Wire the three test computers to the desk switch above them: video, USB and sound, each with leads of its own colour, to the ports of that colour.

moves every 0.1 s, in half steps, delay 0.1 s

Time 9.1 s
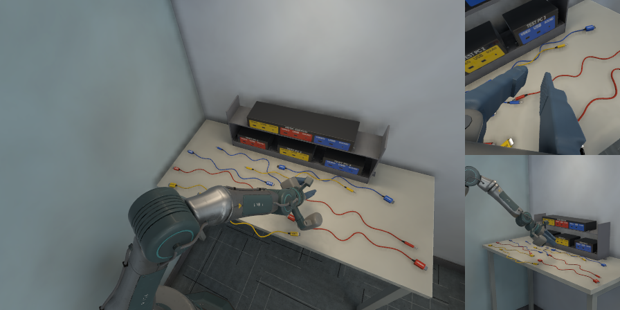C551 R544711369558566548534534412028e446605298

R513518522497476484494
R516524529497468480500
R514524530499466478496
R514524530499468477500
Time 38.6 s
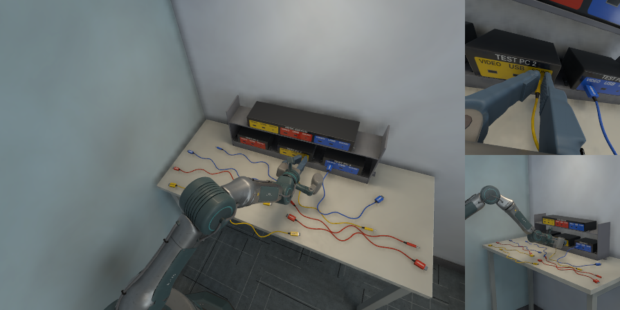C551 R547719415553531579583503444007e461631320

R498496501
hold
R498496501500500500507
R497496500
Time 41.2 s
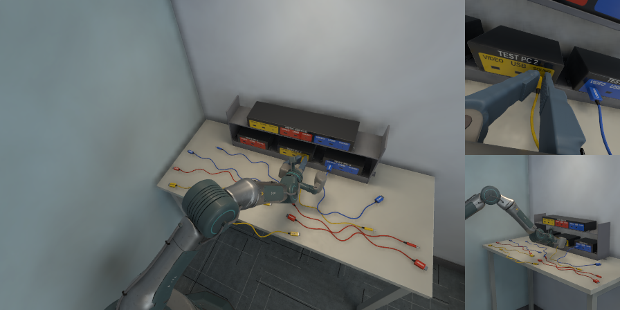C551 R547720415546535582587503450008e463631319

R504492527504500499500
hold
R501494519
R499496508
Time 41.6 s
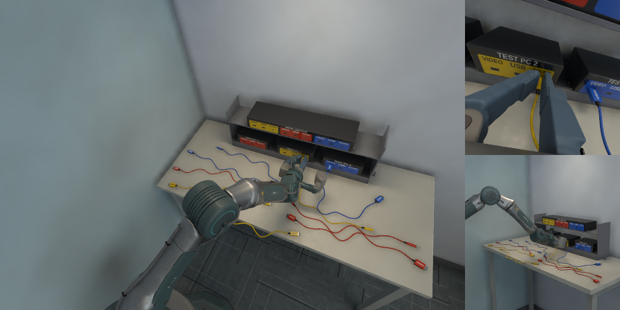C551 R547720416545536582587503450007e463632319

R496496501503500498500
R496496498502500499500
R493496497500498500500
hold
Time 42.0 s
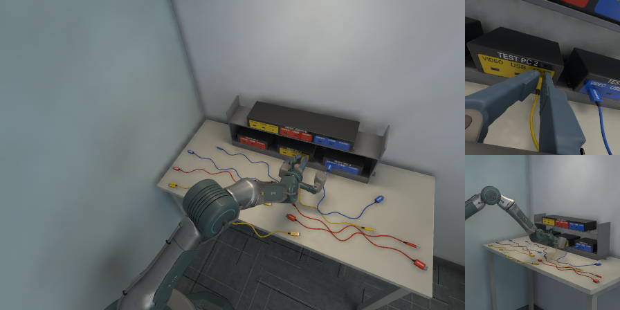C551 R547720416546534582587503450007e463631319

hold
R494496499500500500510
R496496501500500500507
hold
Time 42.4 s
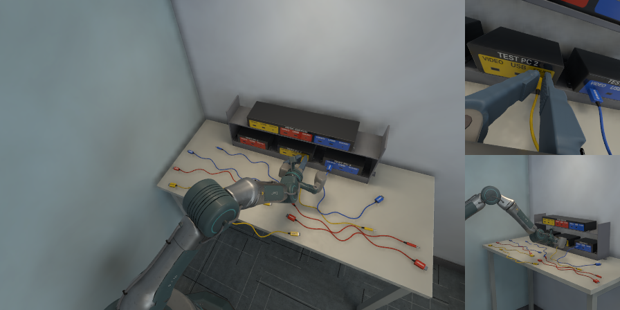C551 R547720416546535582587503450007e463631319

R496496498
R496486491
R490474483
R467458474500494497500
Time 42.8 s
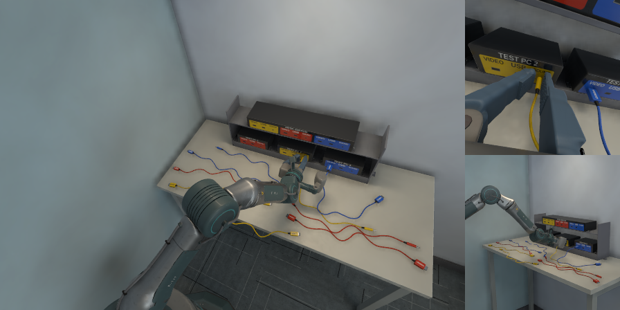C551 R546719415546535582587503450015e462631318

R443456475498488497496
R416482489496478498500
R395516505495468499500
R387538513493464499500
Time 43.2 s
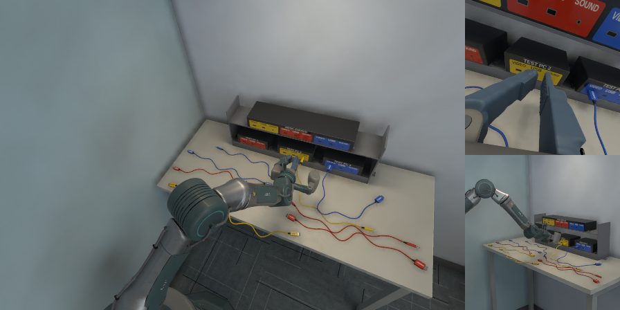C551 R533713411537535586592501460011e457622314

R387538515493462499500
R387538514496462499500
R390538514496462501497
R405532511498468502500
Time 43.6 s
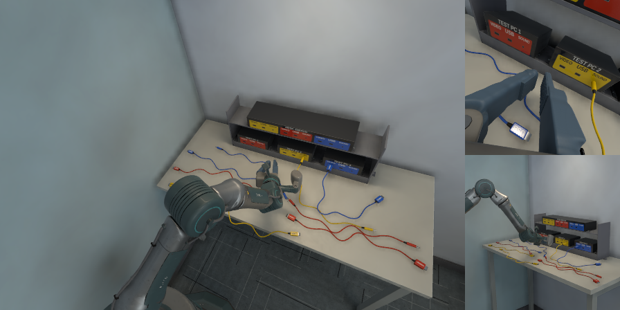C551 R511722414515539591599498485011e456622316

R422524508498474502500
R446516505498480502500
R464508503498486502500
R482504502
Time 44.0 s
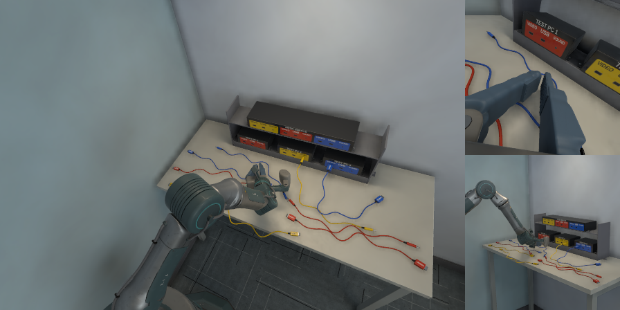C551 R497727416499541591600500502005e455623318

hold
R496498500
hold
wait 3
R498498512
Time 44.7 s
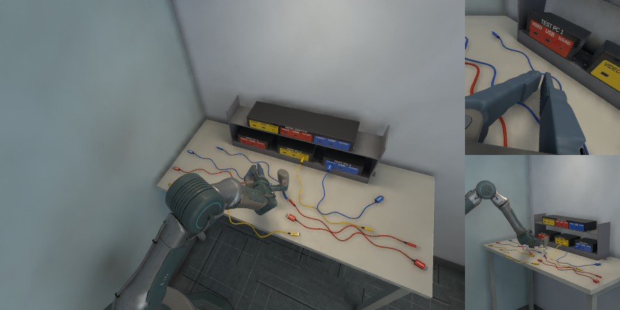C551 R495727416497541591600500503005e455624319

R496500530
R493502558500498498500
R491506574
R492510570
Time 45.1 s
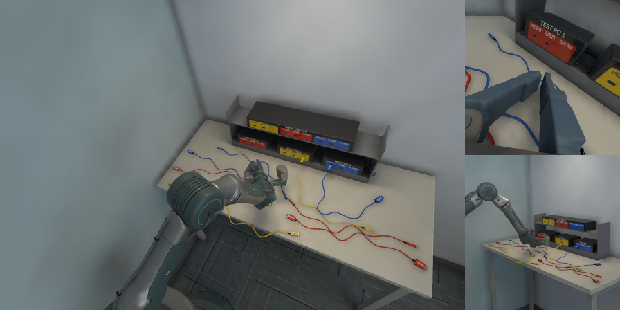C551 R495728425496541591600500504005e455626322

R494516552
R497518530
R498516512
R498510496
